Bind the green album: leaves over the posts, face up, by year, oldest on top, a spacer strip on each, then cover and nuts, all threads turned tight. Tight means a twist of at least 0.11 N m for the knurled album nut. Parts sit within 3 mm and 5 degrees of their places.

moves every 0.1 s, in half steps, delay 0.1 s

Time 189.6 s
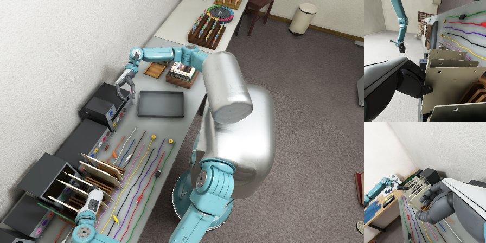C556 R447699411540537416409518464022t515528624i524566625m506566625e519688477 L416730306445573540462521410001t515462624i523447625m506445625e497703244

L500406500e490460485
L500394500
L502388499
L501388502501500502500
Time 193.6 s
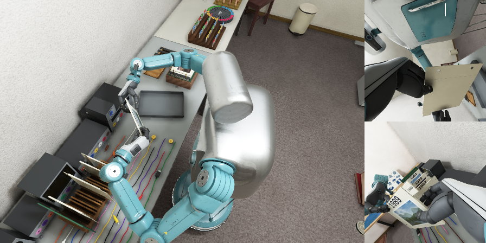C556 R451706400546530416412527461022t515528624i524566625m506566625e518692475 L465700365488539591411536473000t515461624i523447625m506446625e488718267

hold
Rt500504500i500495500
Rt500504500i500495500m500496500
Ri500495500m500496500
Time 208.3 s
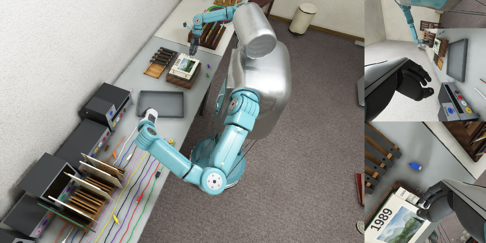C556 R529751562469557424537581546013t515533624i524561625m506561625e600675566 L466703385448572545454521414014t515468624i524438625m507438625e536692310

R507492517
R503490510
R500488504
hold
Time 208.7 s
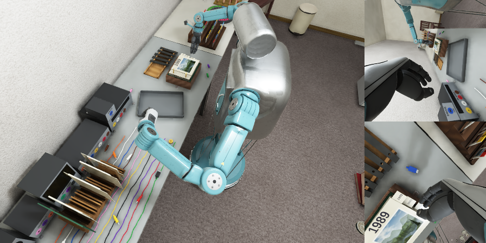C556 R531749566469557424537581546013t515533624i524561625m507561625e601675566 L466703385448572545454521414014t515468624i524438625m507438625e536692310

hold
hold
R500496500501498502500t500494500i500506500m500506500
R498492501502494504500t500493500i500507500m500507500
R497490504503486505500t500493500
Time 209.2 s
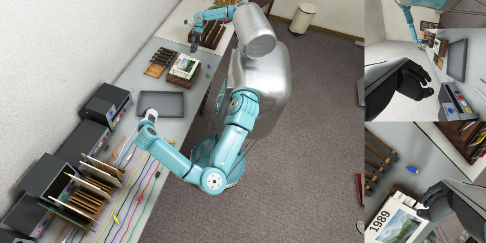C556 R530748566469557424537581546015t515532624i524562625m507562625e601674566 L466703385448572545454521414014t515468624i524438625m507438625e536692310

R496492505505480509500
R494494506507474512500
R494496506509468516500
R492498507509466516500
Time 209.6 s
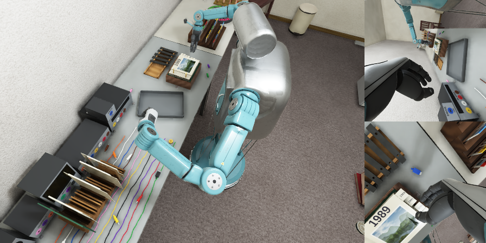C556 R530746566476558422525581553027t515526624i524568625m507568625e601674566 L466703385448572545454521414014t515468624i524438625m507438625e536692310

R494500506509466516500
R492500507509464516500
R492498507509464516500
R491498505509466516500
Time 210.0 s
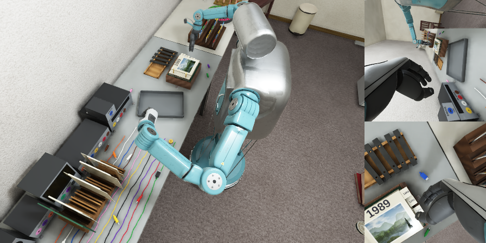C556 R529746568490561422500579562027t515525624i524568625m507568625e600674566 L466703385448572545454521414014t515468624i524438625m507438625e536692310

R493500504510466515500
R494500506511466517500
R494498506510466518500
R494498506509466516500
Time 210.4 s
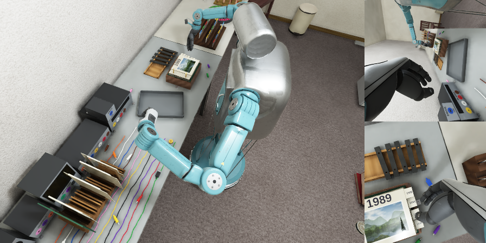C556 R528746569502567425475573564027t515525624i524568625m507568625e600675566 L466703385448572545454521414014t515468624i524438625m507438625e536692310

R493498504509466516500
R493498504509466516500
R493498504509464516500
R493500504509464516500
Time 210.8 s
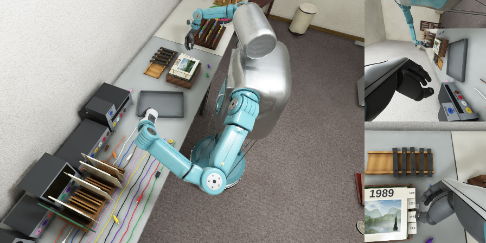C556 R527746570512572432451564559027t515525624i524568625m507568625e600675566 L466703385448572545454521414014t515468624i524438625m507438625e536692310

R494500506509466516500
R496498505509466516500
R496498505509466516500
R495498503509466516500
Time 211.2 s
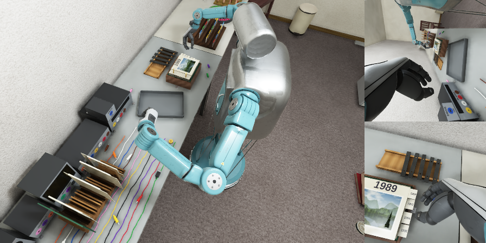C556 R526746572520578441430553547027t515525624i524568625m507568625e600675566 L466703385448572545454521414014t515468624i524438625m507438625e536692310

R495500503509466516500
R496500505509464516500
R496500505510464518500
R495500503510466518500
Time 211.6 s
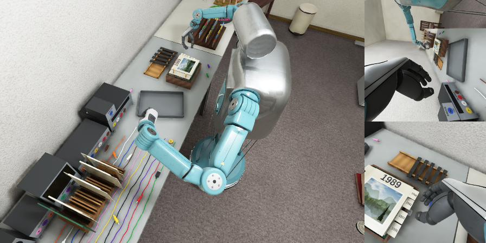C556 R525746573524584452414542530027t515525624i524568625m507568625e599675566 L466703385448572545454521414014t515468624i524438625m507438625e536692310

R495502503509466516500
R495502503510466515500
R495502503509466516500
R497502504509464516500
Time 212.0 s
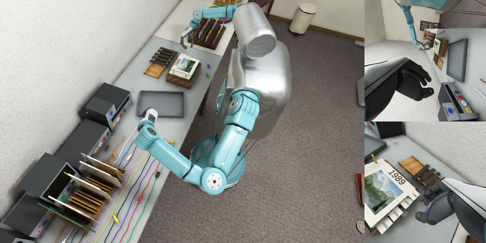C556 R524746574524590465405529509027t515525624i524568625m507568625e599676566 L466703385448572545454521414014t515468624i524438625m507438625e536692310

R497502504509464516500e496496500
R497502504509466516500
R496500505509466516500
R497502504509464516500
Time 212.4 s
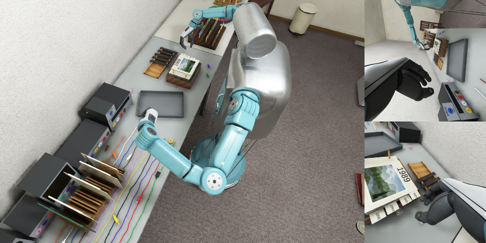C556 R523747575521595477403518485027t515525624i524568625m507568625e598676566 L466703385448572545454521414014t515468624i524438625m507438625e536691310

R497502504510464515500
R497502504510466515500
R497502504509466516500
R497502504509466516500
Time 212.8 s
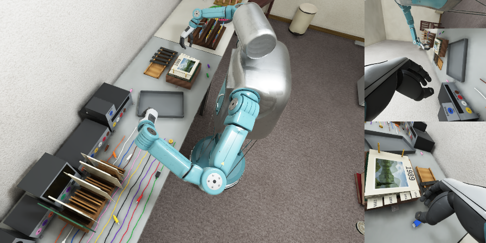C556 R522747577514598488408509461027t515525624i524568625m507568625e597677566 L466703385448572545454521414014t515468624i524438625m507438625e536691310

R497502504509466516500
R497502504508468514500
R497502504507474512500
R499502503505480509500
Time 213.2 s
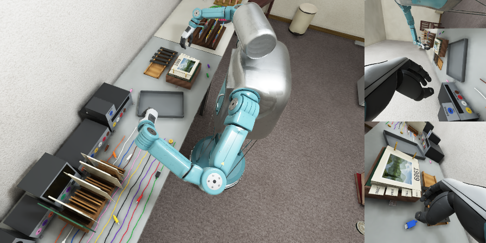C556 R521748578505600497420502440027t515525624i524568625m507568625e596678566 L466703385448572545454521414014t515468624i524438625m507438625e536691310

R501500502503488505500
R501500502502494504500
R500500500
hold
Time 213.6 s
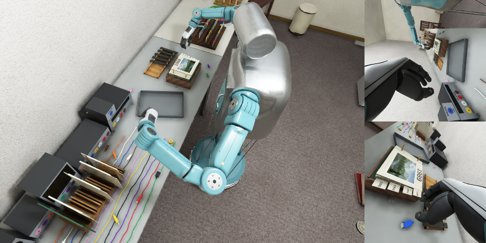C556 R521748578500600500427500432027t515525624i524568625m507568625e596679566 L466703385448572545454521414014t515468624i524438625m507438625e536691310

hold
B499499503
B497494513
B494486527
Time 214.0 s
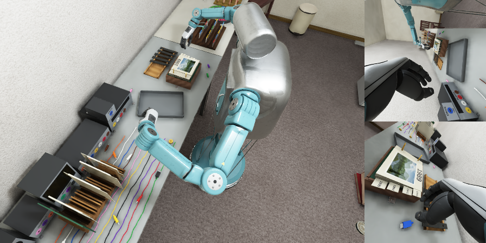C556 R520748578500600500427500432027t515525624i524568625m507568625e596679566 L466703384448572545455521413014t515468624i524438625m507438625e536691310

B491478541
B489472553
B487467562
B486464568
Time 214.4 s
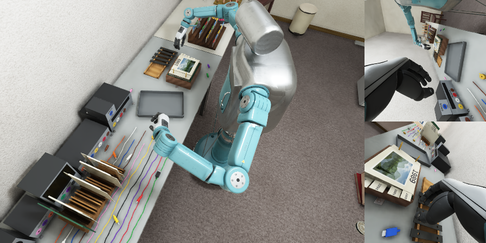C556 R506748575500600500437500422027t515525624i524568625m507568625e585679573 L480703376442572537467521408014t515468624i524438625m507438625e556691312

B485462571
B486462571
B486464569
B487467563
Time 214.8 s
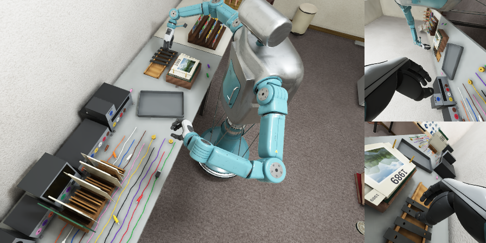C556 R486748568500600500456500410027t515525624i524568625m507568625e563679582 L504703367435572524488521403014t515468624i524438625m507438625e592691321

B489472554
B491478544
B494484531
B496491517
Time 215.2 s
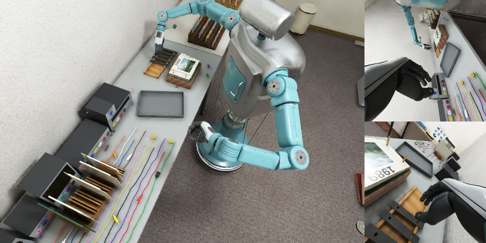C556 R473748559500600500470500404027t515525624i524568625m507568625e545679586 L522703364432572513503521402014t515468624i524438625m507438625e618691333

hold
hold
hold
hold
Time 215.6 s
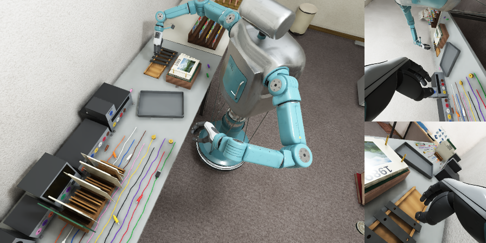C556 R471748558500600500472500404027t515525624i524568625m507568625e542679586 L524703364432572512505521402014t515468624i524438625m507438625e622691336

hold
hold
hold
R500510500
R501524502
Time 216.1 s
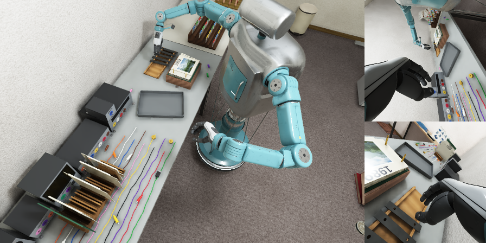C556 R471748558500600500472500404027t515525624i524568625m507568625e542679586 L524703364432572512505521402014t515468624i524438625m507438625e622691336

R501542502
R499556503
R499562503
R501562502500502500500
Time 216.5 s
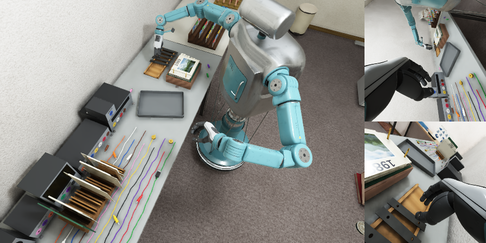C556 R471756558500600500472500404027t515525624i524568625m507568625e540683584 L524703364432572512505521402014t515468624i524438625m507438625e622691336

R501556502
R501546502
R500534500
R500526500
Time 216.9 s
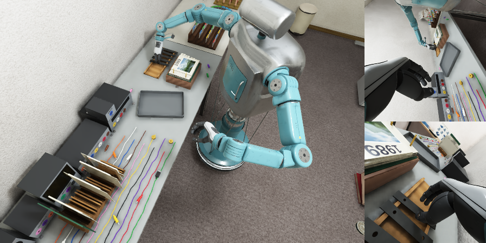C556 R471768559500600499471499404027t515525624i524568625m507568625e538689581 L524703364432572512505521402014t515468624i524438625m507438625e622691336

R500518500
R500510500
R500504500
hold
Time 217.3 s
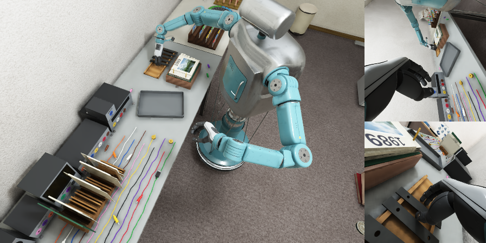C556 R471772559500600499471499404027t515525624i524568625m507568625e537692579 L524703364432572512505521402014t515468624i524438625m507438625e622691336

hold
Rt500503500i500497500m500497500
Rt500505500i500495500m500495500
Rt500505500
Rt500505500i500495500m500495500
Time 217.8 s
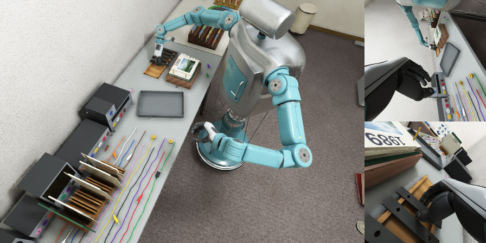C556 R471772559500600500471500404021t515528624i524565625m507565625e537692579 L524703364432572512505521402014t515468624i524438625m507438625e622691336

Rt500499500i500495500m499500500
Rt500502499i500499499m499499499
Rt501507498i499498499m499498499
Rt501512497i499497499m500495498
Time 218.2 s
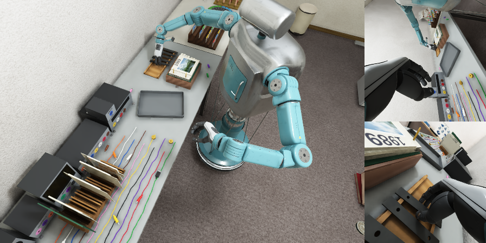C556 R471772559500600500471500404020t515528624i524562625m506563625e537692579 L524703364432572512505521402014t515468624i524438625m507438625e622691336

Ri499496499
Ri499495499
Rm500495498
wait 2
R502488499
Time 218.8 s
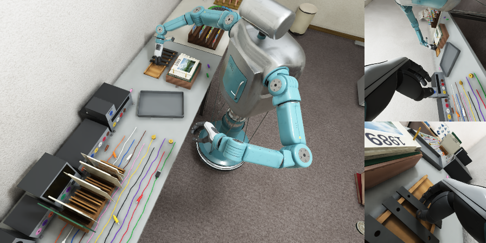C556 R471772559500600500471500404018t515530624i523563626m506563625e537692579 L524703364432572512505521402014t515468624i524438625m507438625e622691336

R503472496500498500500
R508450493500494500500
R516434487500488500500
R524420478500480500500
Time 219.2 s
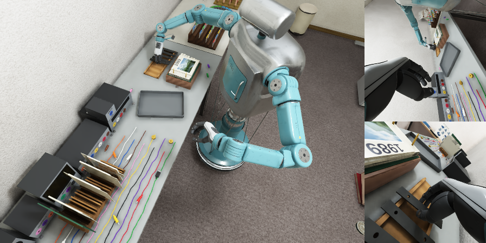C556 R472767558500600500473500404018t515530624i523563626m506563625e539688582 L524703364432572512505521402014t515468624i524438625m507438625e622691336

R535414468500474500500
R544420463500470500500
R548430458499466498500
R544444460499466498500
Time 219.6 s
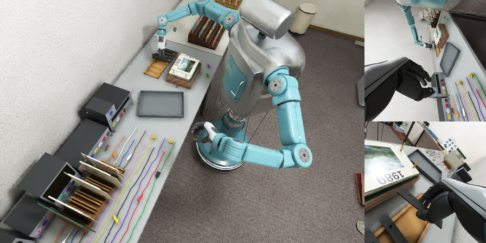C556 R479750552499600500490500400018t515530624i523563626m506563625e544678587 L524703364432572512505521402014t515468624i524438625m507438625e622691336

R538458466499470498500
R530470475500480500500
R518482483500488500500
R510492493499494498500
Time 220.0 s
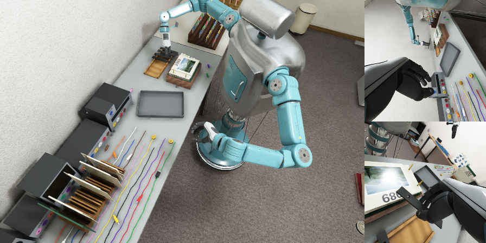C556 R488740544499600501511501401018t515530624i523563626m506563625e546674589 L524703364432572512505521402014t515468624i524438625m507438625e622691336

hold
hold
hold
B500501499
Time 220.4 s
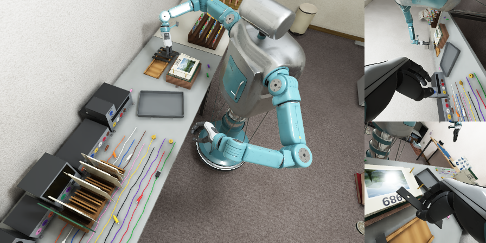C556 R489739543500600500514500401018t515530624i523563626m506563625e546674589 L524703364432572512505521402014t515468624i524438625m507438625e622691336

B502505495
B506513488
B511522479
B516531471
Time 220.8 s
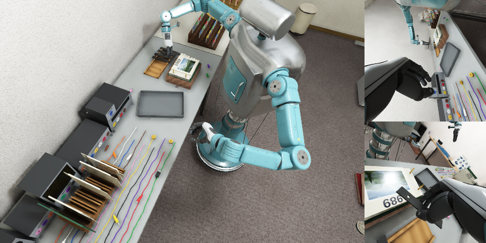C556 R490739543500600500512500401018t515530624i523563626m506563625e548674588 L521703362432572513503521402014t515468624i524438625m507438625e619691333

B520539464
B523545458
B526550452
B528554448
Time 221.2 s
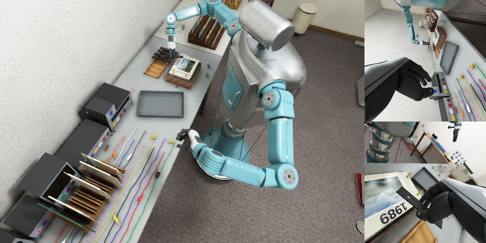C556 R496739537500600500500500400018t515530624i523563626m506563625e558674576 L505703354435573521491521403014t515468624i524438625m507438625e601691315

B530557446
B531558445
B531558444
B529556446
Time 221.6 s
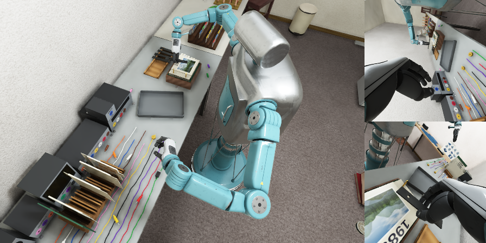C556 R503739527500600500483500401018t515530624i523563626m506563625e571674556 L481703345439573532475521406014t515468624i524438625m507438625e570691291

B527553449
B525549453
B523543459
B519537465
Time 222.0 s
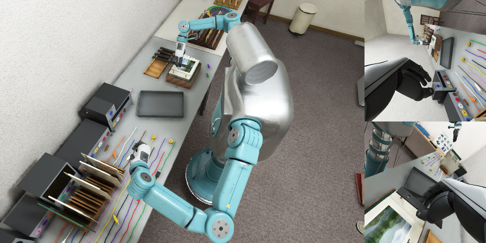C556 R509739518500600500468500405018t515530624i523563626m506563625e580674535 L459703341445573541460521411014t515468624i524438625m507438625e537691274

B514529472
B510520480
R501500502500498500500 B506511489
hold
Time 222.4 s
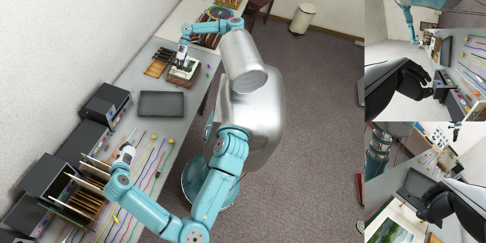C556 R511739513500600500461500408018t515530624i523563626m506563625e583674523 L447703341448572546453521414014t515468624i524438625m507438625e517691267

R501500502500500500500
hold
hold
hold
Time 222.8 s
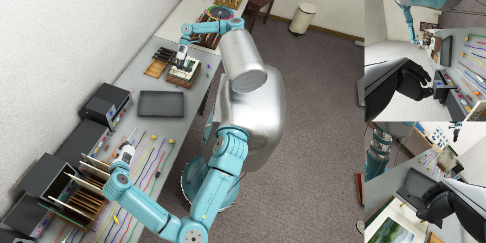C556 R511739513500600500461500408018t515530624i523563626m506563625e583674522 L447703341448572546453521414014t515468624i524438625m507438625e516691266

hold
hold
R498508501
R496514500497498499500
R493520499
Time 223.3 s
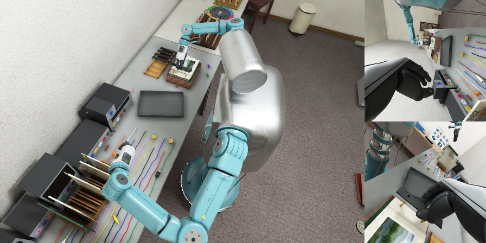C556 R510740513500600500461500408018t515530624i523563626m506563625e583674522 L447703341448572546453521414014t515468624i524438625m507438625e516691266

R493522499497498499500
R496522500496498497500
R496518500
R496514500
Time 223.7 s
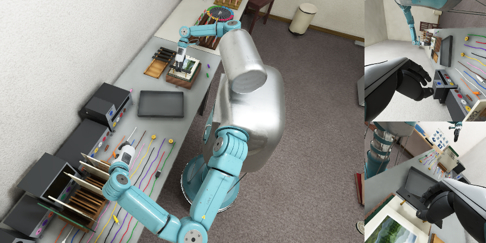C556 R509744513502600497462498407018t515530624i523563626m506563625e580678522 L447703341448572546453521414014t515468624i524438625m507438625e516691266

R498512501500498500500
R501512502
R500512500t499509498i500495498m499495499
R498512501
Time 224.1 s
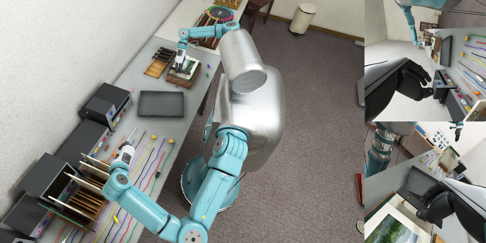C556 R509747513502600497463498407018t515530624i523563626m506563625e579679521 L447703341448572546453521414014t515468624i524438625m507438625e516691266

R499510503
R502506499
R503504496
hold
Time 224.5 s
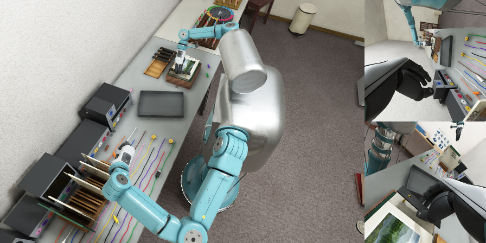C556 R509749513502600497463498407017t514530624i524562625m506563625e578680521 L447703341448572546453521414014t515468624i524438625m507438625e516691266

R501502502500502500500
R498502501
R497502499
Rt501510497
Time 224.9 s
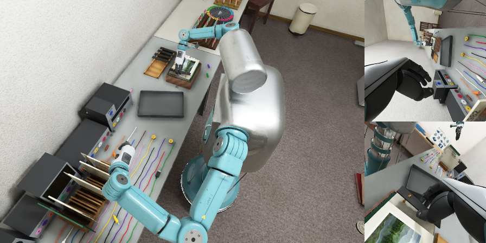C556 R509749513502600497462498407017t514530624i524562625m506563625e579680521 L447703341448572546453521414014t515468624i524438625m507438625e516691266

R500500500
R501500502500498500500
hold
hold
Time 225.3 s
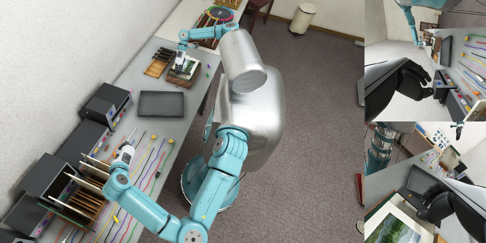C556 R509749513502600497463498407017t514530624i524562625m506563626e578680521 L447703341448572546453521414014t515468624i524438625m507438625e516691266

hold
R502496499503502510500
R504494498506504515500
R504494498506502511500
R500500500503500505500
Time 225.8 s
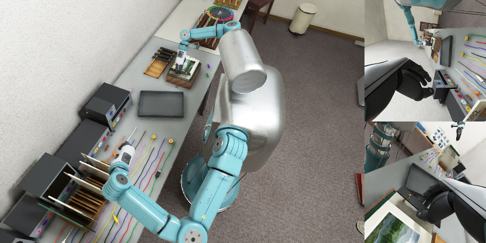C556 R509749513496600499462498408017t514530624i524562625m506563626e581678522 L447703341448572546453521414014t515468624i524438625m507438625e516691266

R500502500
R501502497
R502502499500502500500
Rt502509498m500495498
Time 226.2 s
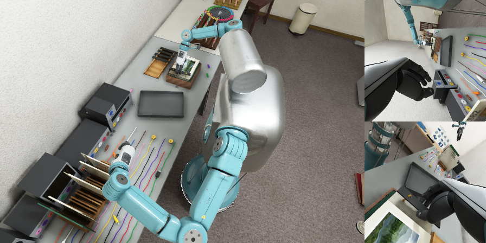C556 R509749513494600501462498408017t514530624i524562625m506563626e583677522 L447703341448572546453521414014t515468624i524438625m507438625e516691266

R498502501500502500500
R497502499
hold
R500502500
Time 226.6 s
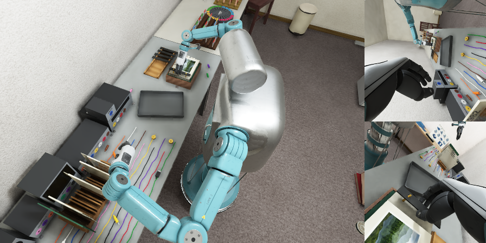C556 R509749513494600501461498408018t515530624i524562625m506563625e583677522 L447703341448572546453521414014t515468624i524438625m507438625e516691266

R500502500500498500500
hold
R500500500
hold
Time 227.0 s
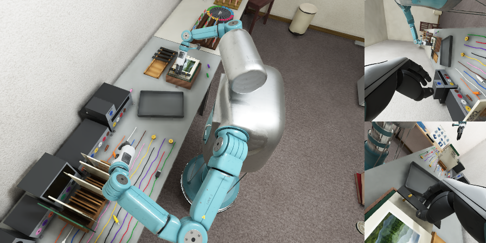C556 R509749513494600501461498408018t515530624i524562625m506563625e582677522 L447703341448572546453521414014t515468624i524438625m507438625e516691266

hold
R500504500
R500510500
R500518500
R502522499
